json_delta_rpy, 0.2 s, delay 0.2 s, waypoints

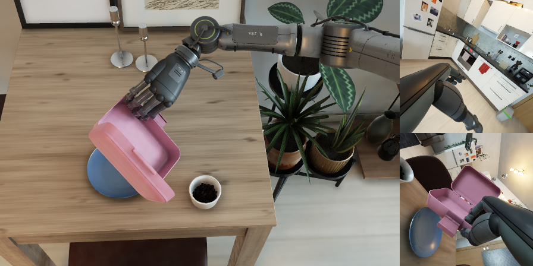R 615 -540 946, 70 12 -70, 19 92 35, 0, tips 19 49 146, 24 64 148, 5 63 147, -15 62 145, -33 74 131. L 596 545 1119, 78 -42 -47, -46 -89 2, 114, tips 18 13 147, 25 -124 148, 5 -124 149, -15 -125 145, -33 -123 122. Camera 533 95 1837, -6 -54 -84, -100 5 3

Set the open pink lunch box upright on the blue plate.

{"right": {"position": {"x": 11.4, "y": -10.1, "z": -30.2}, "rotation": {"roll": 11.9, "pitch": 12.3, "yaw": -8.4}, "thumb": {"thumb_x": 4.0, "thumb_y": 30.9, "thumb_z": -16.0}, "index": {"index_x": -1.4, "index_y": -24.2, "index_z": -12.2}, "middle": {"middle_x": 0.1, "middle_y": -4.0, "middle_z": -1.9}, "ring": {"ring_x": 0.3, "ring_y": -1.4, "ring_z": -1.3}, "little": {"little_x": -1.7, "little_y": -4.6, "little_z": -0.9}}, "left": {"position": {"x": -0.5, "y": 0.5, "z": 0.0}, "rotation": {"roll": 0.0, "pitch": -0.1, "yaw": 0.0}}}
